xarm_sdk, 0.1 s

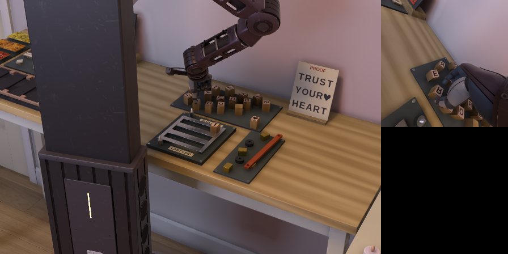R 324 -164 872, 0 0 -100, 100 10 0, 20, tips 12 17 104, 13 63 105, 5 37 62, -8 34 56, -18 33 50. Base. Camera -1359 -616 1858, 81 23 -53, 27 -96 -1
arm.set_servo_cartesian([323.8, -164.0, 871.9, 179.9, 0.2, 95.7])
arm.set_gripper_position(215)
arm.move_thumb(12.3, 16.7, 104.2)
arm.move_index(12.5, 62.8, 105.3)
arm.move_middle(5.4, 36.5, 62.0)
arm.move_ring(-8.2, 33.8, 55.5)
arm.move_little(-17.5, 33.0, 50.0)
base.move(0.0, 0.0, 0.0)

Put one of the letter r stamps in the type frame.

arm.set_servo_cartesian([323.8, -163.9, 858.6, 179.9, 0.2, 95.7])
arm.set_gripper_position(148)
arm.move_thumb(12.3, 20.7, 104.2)
arm.move_index(12.5, 57.8, 105.3)
arm.move_middle(5.4, 36.6, 62.0)
arm.move_ring(-8.2, 33.8, 55.3)
arm.move_little(-17.9, 32.8, 49.6)
base.move(-0.1, 0.0, 0.0)
